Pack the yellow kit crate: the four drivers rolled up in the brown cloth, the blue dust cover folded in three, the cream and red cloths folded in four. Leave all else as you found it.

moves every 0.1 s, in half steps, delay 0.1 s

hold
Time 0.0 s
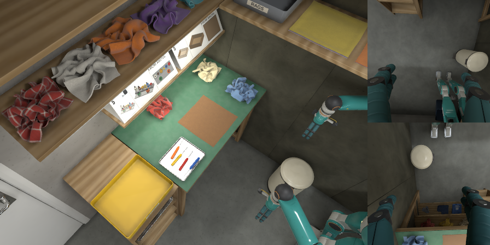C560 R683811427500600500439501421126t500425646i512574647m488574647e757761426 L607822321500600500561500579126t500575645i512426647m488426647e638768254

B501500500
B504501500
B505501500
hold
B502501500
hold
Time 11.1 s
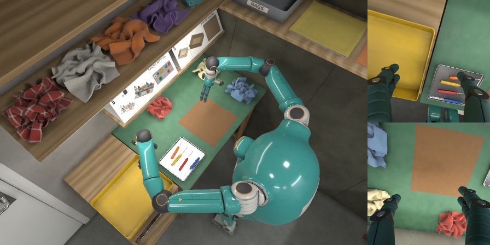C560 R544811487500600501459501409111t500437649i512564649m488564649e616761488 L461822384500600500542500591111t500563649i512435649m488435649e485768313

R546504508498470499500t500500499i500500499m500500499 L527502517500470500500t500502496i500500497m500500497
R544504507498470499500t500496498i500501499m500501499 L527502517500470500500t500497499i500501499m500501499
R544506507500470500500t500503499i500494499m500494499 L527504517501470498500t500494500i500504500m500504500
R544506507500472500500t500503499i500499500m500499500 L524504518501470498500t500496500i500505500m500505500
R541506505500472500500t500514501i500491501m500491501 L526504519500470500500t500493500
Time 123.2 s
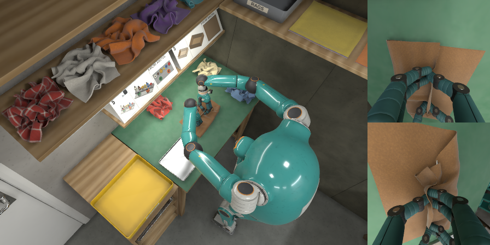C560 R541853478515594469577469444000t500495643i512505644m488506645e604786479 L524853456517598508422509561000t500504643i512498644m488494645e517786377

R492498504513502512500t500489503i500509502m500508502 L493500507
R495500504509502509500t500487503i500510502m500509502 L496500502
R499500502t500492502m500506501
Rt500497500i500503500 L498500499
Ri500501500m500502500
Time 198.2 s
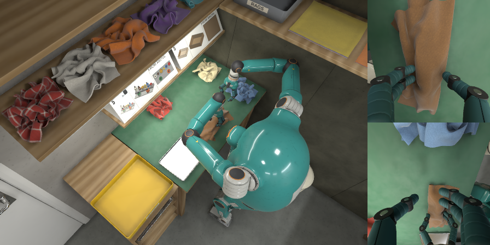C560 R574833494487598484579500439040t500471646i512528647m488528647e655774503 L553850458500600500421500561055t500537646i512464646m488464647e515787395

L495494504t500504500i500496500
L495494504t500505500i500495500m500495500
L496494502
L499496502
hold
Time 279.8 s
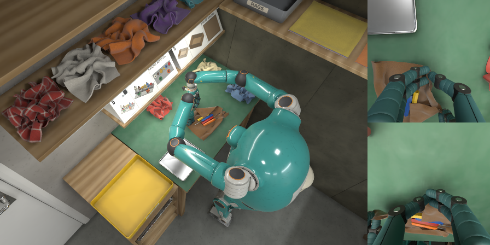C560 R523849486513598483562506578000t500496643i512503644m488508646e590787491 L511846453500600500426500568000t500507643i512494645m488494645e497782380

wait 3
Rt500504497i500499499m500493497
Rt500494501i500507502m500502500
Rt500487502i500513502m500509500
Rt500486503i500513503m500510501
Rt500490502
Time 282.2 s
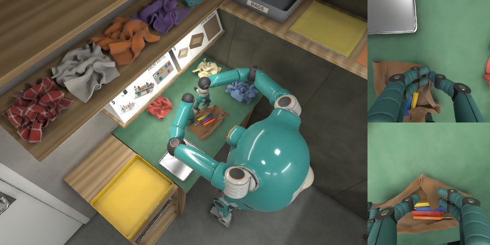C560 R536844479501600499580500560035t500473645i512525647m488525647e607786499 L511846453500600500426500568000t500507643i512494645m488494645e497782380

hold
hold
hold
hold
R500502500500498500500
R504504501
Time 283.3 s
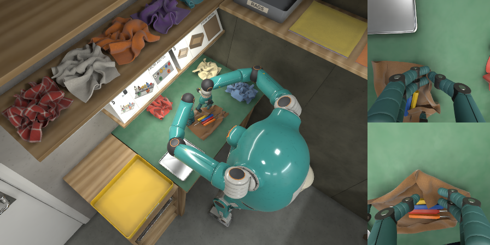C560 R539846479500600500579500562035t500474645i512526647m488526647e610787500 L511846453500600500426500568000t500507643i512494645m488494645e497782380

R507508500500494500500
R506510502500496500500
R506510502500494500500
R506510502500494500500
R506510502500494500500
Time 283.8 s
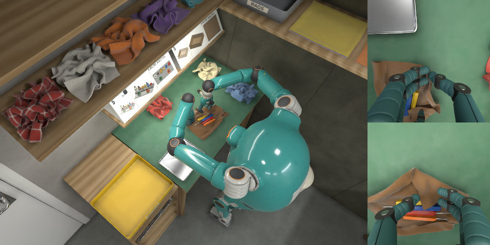C560 R541848479501600500575500566034t500474645i512525647m488525647e612788500 L511846453500600500426500568000t500507643i512494645m488494645e497782380

R504510501
R503512502500498500500
R502512501500498500500
R503512500500498500500
R503510500500498500500
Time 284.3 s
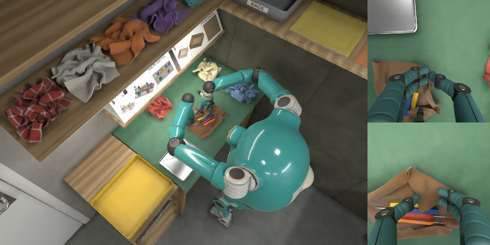C560 R542851479501600500573499568034t500474645i512525647m488525647e613789500 L511846453500600500426500568000t500507643i512494645m488494645e497782380

R502510501500496500500
R499510502
R500506500
hold
hold
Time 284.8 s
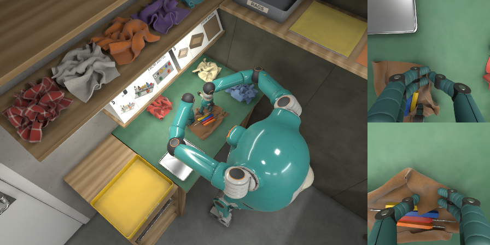C560 R542854479501600500572499570034t500474645i512525647m488525647e613790500 L511846453500600500426500568000t500507643i512494645m488494645e497782380

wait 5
R500502500
hold
Ri500499500m500499500
R498502499t500504499i500496499m500496499
R497502498t500506499i500495499m500495499
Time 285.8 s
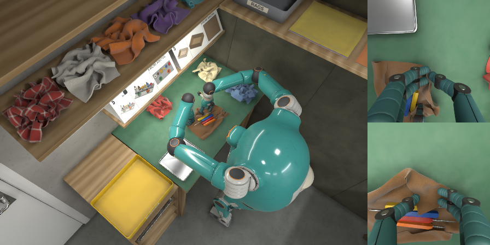C560 R543854479501600500572499570034t500474645i512525647m488525647e613790500 L511846453500600500426500568000t500507643i512494645m488494645e497782380

R495502496
R495502496t500504499i500497499m500496499
R498502496t500503499i500497499m500496499
R498502496t500503500i500497500
R496502495t500502500
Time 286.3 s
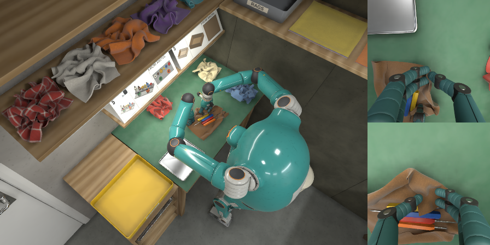C560 R542854479501600500572499570023t500480644i512520645m488519646e612790500 L511846453500600500426500568000t500507643i512494645m488494645e497782380

R495502496i500498500
Rt500502500i500497500m500498500
R496504495m500498500
R496502495m500498500
Rt500501500i500497500m500498500
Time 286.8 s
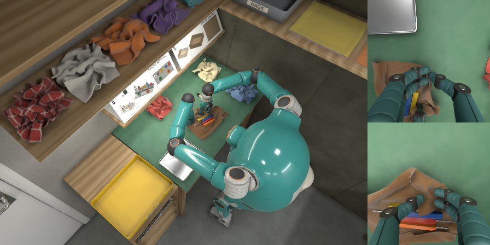C560 R541854478501600500572499570018t500483644i512518646m488517645e611790499 L511846453500600500426500568000t500507643i512494645m488494645e497782380

R498502499t500501500m500498500
Ri500497500m500498500
Rt500502500i500497500m500498500
hold
Ri500497499m500498500
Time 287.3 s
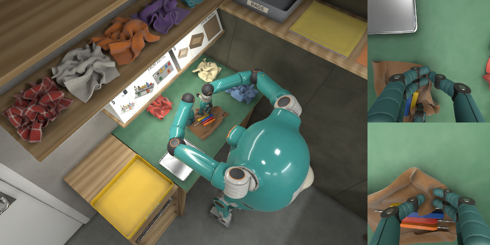C560 R540854478501600500572499570014t500484644i512516646m488515645e611791499 L511846453500600500426500568000t500507643i512494645m488494645e497782380

Rt500502500i500497499
Rt500502499i500496499m500497499
R500500500m500497500
R500498500t500502500i500497500
hold
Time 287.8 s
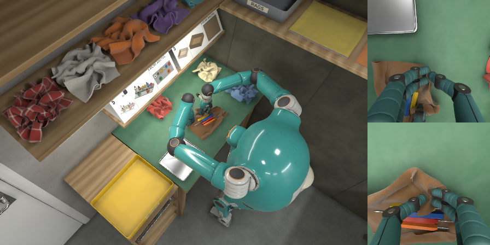C560 R540855477501600500572499570008t500487643i512513645m488512645e611791499 L511846453500600500426500568000t500507643i512494645m488494645e497782380

Rt500502500i500498500
Rt500502500i500497500m500498500
hold
Rt500502500m500497500
Rt500502499i500498499
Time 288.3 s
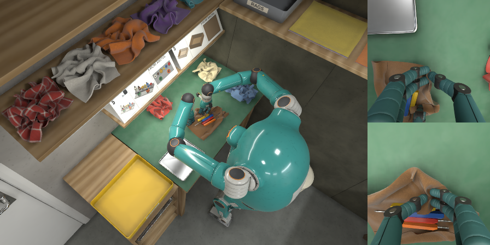C560 R540854477501600500572499570004t500489644i512510645m488510645e611790499 L511846453500600500426500568000t500507643i512494645m488494645e497782380

Rt500503499i500498499m500497499
Ri500497499
Ri500498500
hold
Rt500502500i500498500
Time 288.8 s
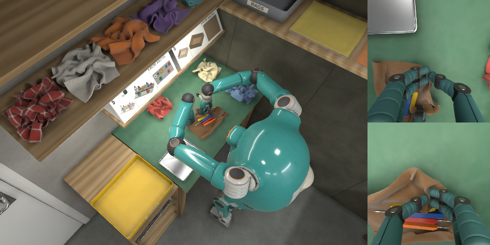C560 R540854478501600500572499570000t500491643i512509645m488508645e611790499 L511846453500600500426500568000t500507643i512494645m488494645e497782380

Rt500507497i500494498m500495498
Rt500511495i500491496m500491497
Rt500511495i500490496
hold
Rt500511495m500491496
hold
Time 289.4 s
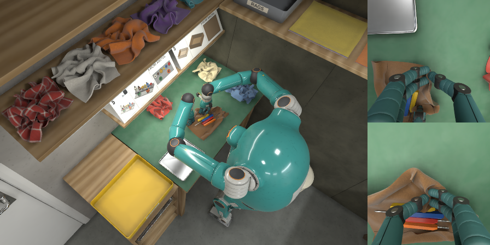C560 R540854477501600500572499570000t500492644i512507645m488507645e611790499 L511846453500600500426500568000t500507643i512494645m488494645e497782380

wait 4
R500496500
R500492500
R499490502500502503500
R499490502500506503500
R500490503500506500500
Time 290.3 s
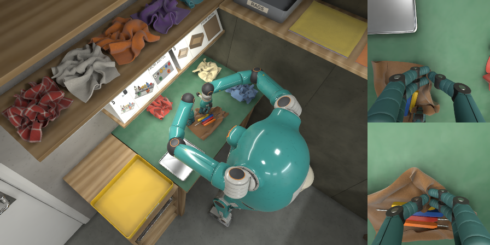C560 R540853478500600500572500569000t500492643i512507645m488507645e611790500 L511846453500600500426500568000t500507643i512494645m488494645e497782380

R500488503500506500500
R499488504500508500500
R498490506500510500500
R500492507500512500500
R501492508500512500500
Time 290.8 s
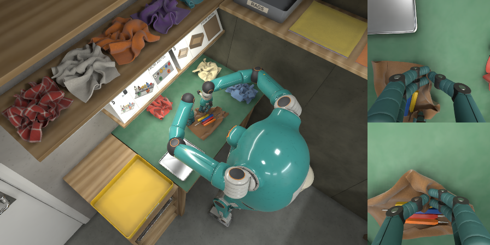C560 R540850479500600500577500564000t500492643i512507645m488507645e611789500 L511846453500600500426500568000t500507643i512494645m488494645e497782380

R501492508500512500500
R500492510500512500500
R500494510500512500500
R501496506500508500500
hold
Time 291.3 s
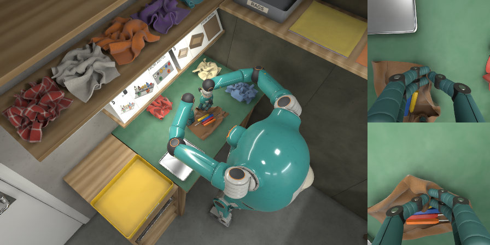C560 R540848481500600500584500555000t500492643i512507645m488507645e612788501 L511846453500600500426500568000t500507643i512494645m488494645e497782380

hold
hold
hold
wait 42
R499498502500498500500
R499498504500490500500
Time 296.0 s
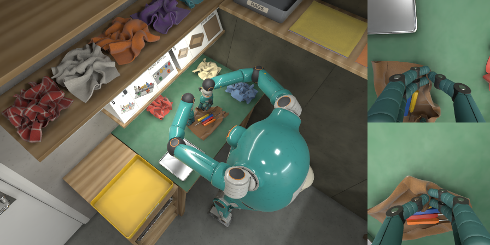C560 R541848481500600500584500554000t500492643i512507645m488507645e612788501 L511846453500600500426500568000t500507643i512494645m488494645e497782380

R501496508500484500500
R503496510500478500500 L497502500
R503496510500476500500
R502496511500474500500
R502496511500472500500
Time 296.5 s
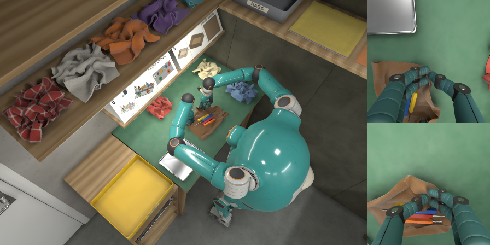C560 R541847483500600500575500566000t500492643i512507645m488507645e613786501 L510846453500600500426500568000t500507643i512494645m488494645e497782380

R502496511500472500500 L499502502502498501500
R502498511500472500500
R500498510500472500500t500511495 L497502500
R500498510500472500500 L497502500
R502498511500472500500 L497502500500498500500
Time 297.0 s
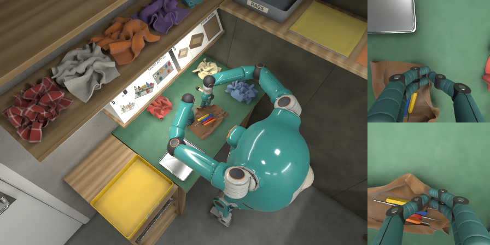C560 R541846486500600500555500584000t500492643i512507645m488507645e614784502 L510847453500600500426499567000t500507643i512494645m488494645e497782380

R502498511500470500500i500491496m500490496 L499502502
R501498513500470500500 L499502502
R501500513500470500500 L497502500
R499500512500468500500t500512494 L497504500500498500500
R500500510500468500500
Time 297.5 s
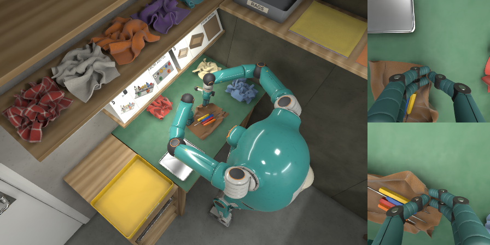C560 R542846489500600500529500596000t500492644i512507645m488507645e615782503 L510847454500600500425500566000t500507643i512494645m488494645e498783380

R500500510500468500500 L499502502
R499502512500468500500 L497502500500498500500
R499502512500468500500 L496504502
R500502510500468500500 L496504502500498500500
R499504509500468500500 L497504500500498500500
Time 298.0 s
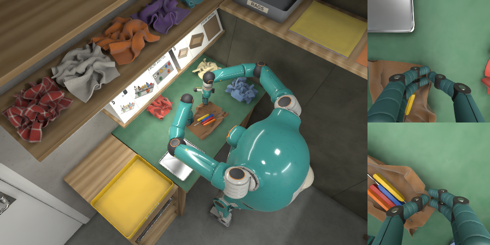C560 R542846492500600500499500600000t500492644i512507645m488507645e615781503 L509848454500600500424500565000t500507643i512494645m488494645e498783380

R497504510500470500500 L497504500
R497504510500470500500 L497504500500498500500
R497506510502470501500 L497504500
R499506509502470501500 L496504502500498500500
R499506509500472500500 L496504502500498500500
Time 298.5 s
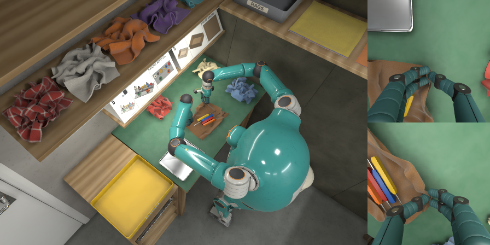C560 R541847495500600500470500595000t500492644i512507645m488507645e614781503 L508849454500600500423500564000t500507643i512494645m488494645e498784381

R499506509500472500500 L496504502500498500500
R497508508500472500500 L497504500500498500500
R497508508500474500500 L497504500
R497508508500474500500 L496504502500498500500
R497506508500478500500 L498504503
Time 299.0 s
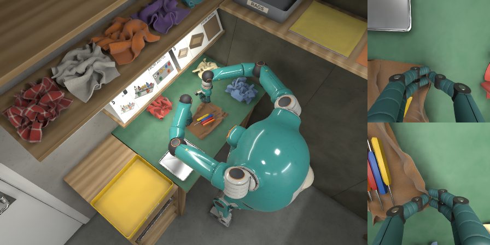C560 R541849497500600500446500584000t500492644i512507645m488507645e614781503 L507850454500600500422500562000t500507643i512494645m488494645e499784381

R498504506500484500500 L499502502
R499502502500490500500
R500502500
hold
hold
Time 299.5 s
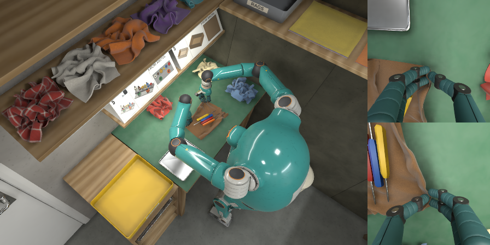C560 R540850498500600500435500576000t500492644i512507645m488507645e613781503 L507851455500600500421500562000t500507643i512494645m488494645e499784381

R499500502 L500502500
R494500505500496500500 L500502500500498500500
R493502507500494500500 L500502500500496500500
R493502507500494500500
R491502509500494500500 L498500499500498500500
R491502509 L498500499500498500500
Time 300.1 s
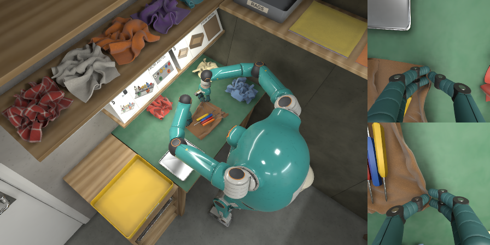C560 R539850500500600500433501574000t500492644i512507645m488507645e612781502 L507851455500600500420500561000t500507643i512494645m488494645e499784381

R491502509502496501500 L498502499500496500500
R491502506502494501500
R491500506500494500500 L500502500500498500500
R491500509500494500500 L500502500500498500500
R491502509500494500500 L499502502500498500500
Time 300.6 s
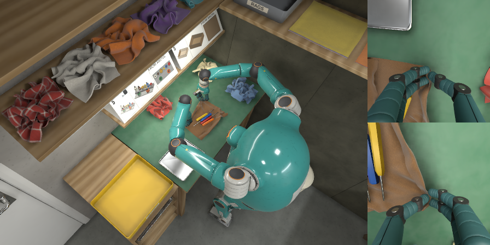C560 R537851502500600500429500571000t500492644i512507645m488507645e610781502 L507852455500600500419500559000t500507643i512494645m488494645e499785381

R491502509500494500500 L499500502500496500500
R491502509500494500500 L500500500
R493502507502494501500 L498500499500498500500
R493502507502494501500 L498502499500498500500
R491502509500494500500
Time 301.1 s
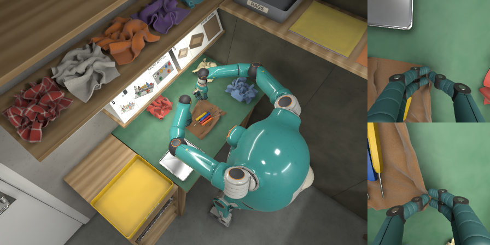C560 R534851504500600500425500566000t500492644i512507645m488507645e608781501 L507852455500600500418500557000t500507643i512494645m488494645e499785381

R493502507 L500502500500498500500
hold
L500500500
hold
hold
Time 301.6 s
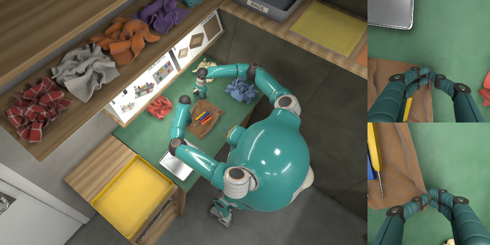C560 R533852505500600500423500564000t500492644i512507645m488507645e606781501 L507852455500600500417500555000t500507643i512494645m488494645e499785381

hold
R500500500
R501502498 L501502498
R505506496499498502500 L504506498
R505508496 L505508496
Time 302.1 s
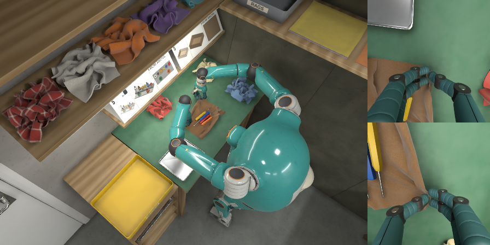C560 R533852505500600500424500564000t500492644i512507645m488507645e606781501 L507852454500600500417500555000t500507643i512494645m488494645e499785381

hold
hold
hold
hold
Rt500511495
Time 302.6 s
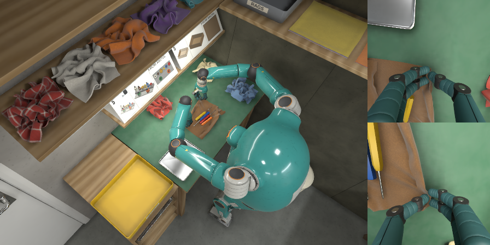C560 R534853504499600500423500564000t500492644i512507645m488507645e607782501 L507853454500600500417500555000t500507643i512494645m488494645e499786381

Rt500506497i500495498m500495498 Lt500494497i500504498m500504498
Rt500497500i500504500m500504500 Lt500504500i500496500m500495500
Rt500490502i500509502m500510501 Lt500510502i500490501m500490501
Rt500489502i500511502m500511501 Lt500512503i500489502m500489502
Rm500508501 Lt500509502
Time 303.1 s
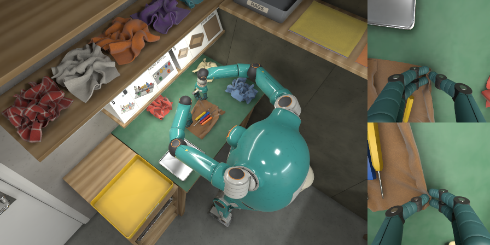C560 R534853504499600500423500564003t500490644i512509645m488509645e607782501 L507853454500600500417500555002t500510643i512491645m488491645e499786381

Rt500496501i500504501 Lt500504501i500496501m500496501
Rt500499500i500501500
hold
hold
hold
R501486498501508498500t500499500i500502500m500501500 L502484501t500501500i500499500m500499500
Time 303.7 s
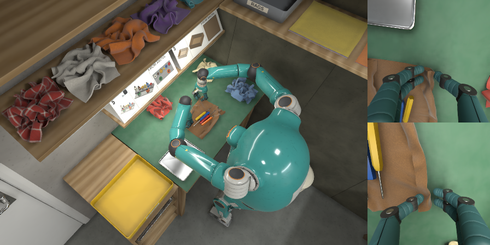C560 R534853504499600500423500564018t500482645i512517647m488517647e607782501 L507853454500600500417500555018t500519646i512483647m488483647e499786381

R504470498501518498500t500497500i500503500m500503500 L502468501t500503500i500497500m500497500
R506462499500526500500 L503462502502502501500
R507464497500532500500i500502500 L508466503
R508474499500536500500 L509476504500504500500
R511486498500538500500i500501500 L510488503
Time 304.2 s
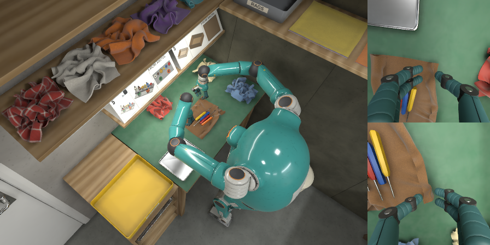C560 R535845504500600501439499579024t500479645i512520647m488520647e609779502 L509845455499600501417499556024t500521646i512480647m488480647e498782381

R514494498498538499500 L512494501498504499500
R518492498500536500500t500499500i500501500m500501500 L514494501500506500500
R523492499500536500500 L518494503
R525494496500536500500 L520494502500504500500
R530494497500536500500 L523494502500506500500
